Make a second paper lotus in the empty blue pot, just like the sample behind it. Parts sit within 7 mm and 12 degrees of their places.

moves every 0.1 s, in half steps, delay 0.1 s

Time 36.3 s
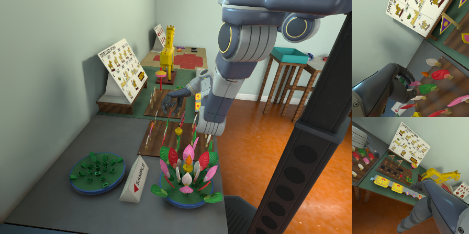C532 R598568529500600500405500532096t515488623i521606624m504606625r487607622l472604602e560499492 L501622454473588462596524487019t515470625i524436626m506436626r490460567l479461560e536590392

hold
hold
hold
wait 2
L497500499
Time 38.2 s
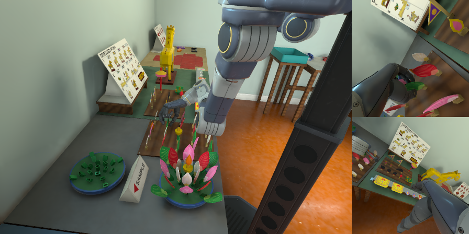C532 R598568529500600500405500532096t515488623i521606624m504606625r487607622l472604602e560499492 L498637454478589461597519487019t515470625i524436626m506436626r490460567l479461560e536590392

L499506498
hold
hold
Lt500494500i500506500m500505500
Lm500506500
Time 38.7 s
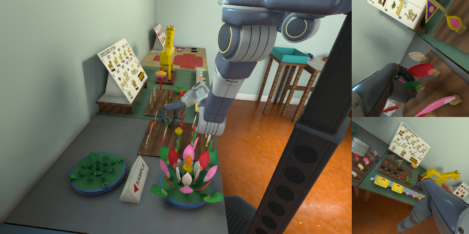C532 R598568529500600500405500532096t515488623i521606624m504606625r487607622l472604602e560499492 L497638454478589461597519487018t515470625i524437626m506436626r490460567l479461560e536590392

Lt500494499i500507499m500506499
Lt500494499i500507499m500506499
Lt500499500i500506500m500505500
Li499500500m500505500
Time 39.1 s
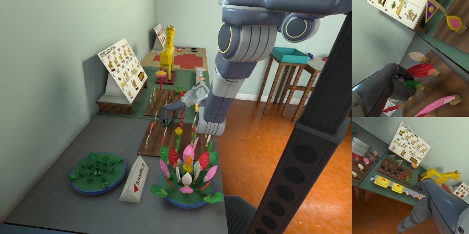C532 R598568529500600500405500532096t515488623i521606624m504606625r487607622l472604602e560499492 L497638454478589461597519487005t515465625i524445626m506444626r490460567l479461560e536590392

Lt500495498i499501499m500500499r500500499l500500499
Lr500500497l500500498
hold
L501500497t500497499m500501499r500500497l500499498
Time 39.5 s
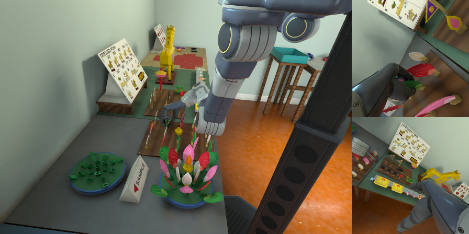C532 R598568529500600500405500532096t515488623i521606624m504606625r487607622l472604602e560499492 L497638454478589461597519487005t515463624i524444626m506443625r490460564l479461558e536590392

hold
hold
L501498497
L501492497
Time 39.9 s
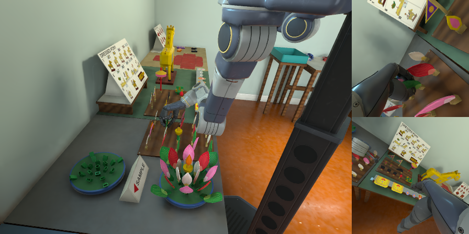C532 R598568529500600500405500532096t515488623i521606624m504606625r487607622l472604602e560499492 L497638454478589461597519487005t515464624i524445626m506444625r490460563l479460557e536590392

L501484497
L499470498
L496458502501502497500
L482444514501506493500
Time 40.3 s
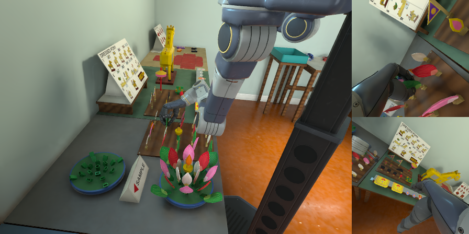C532 R598568529500600500405500532096t515488623i521606624m504606625r487607622l472604602e560499492 L497633454478589461597518487004t515464624i524445625m506444625r490460563l479460557e535590392

L462438527500512487500
L437442538499522476500
L417450544497530470500
L402468534495534464500
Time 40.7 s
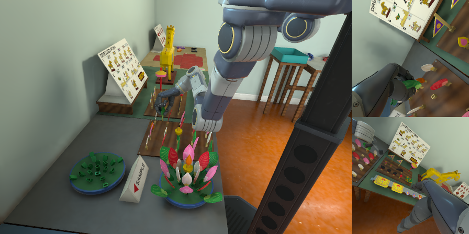C532 R598568529500600500405500532096t515488623i521606624m504606625r487607622l472604602e560499492 L485620463488592463596501471004t515464624i524445625m506444625r490460563l479460557e530587398

L393486516491536462500
L391502490487536464500
L393514469485536467500
L399518450484534470500
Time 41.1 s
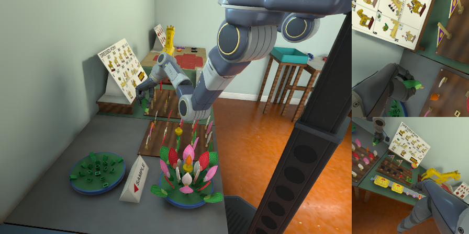C532 R597568529500600500405500532096t515488623i521606624m504606625r487607622l472604602e560499492 L464619463501590456584475451004t515464624i524445625m506444625r490460563l479460557e517581404

L404516435483532473500
L413514426483528477500
L418512419483526480500
L423512414483524484500
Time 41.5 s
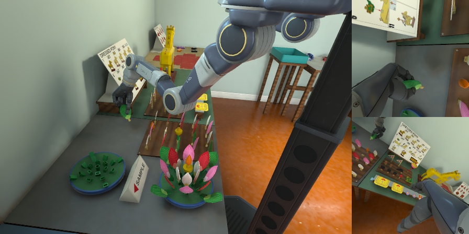C532 R597568529500600500405500532096t515488623i521606624m504606625r487607622l472604602e560499492 L442623446508581442561450439004t515464624i524445625m506444625r490460563l479460557e505575403

L428512411482524487500
L432510410483522489500
L434510410484520491500
L440512412484518491500
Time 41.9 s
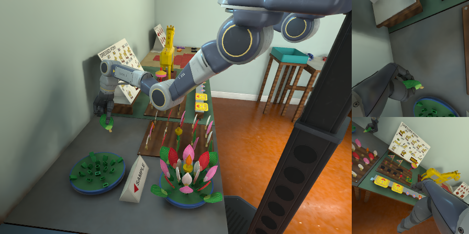C532 R597568529500600500405500532096t515488623i521606624m504606625r487607622l472604602e560499492 L427625429505573432547439437004t515464624i524445625m506444625r490460563l479460557e495569399

L447516422485516492500
L464524445489510497500
L483528468495506498500
L494522485
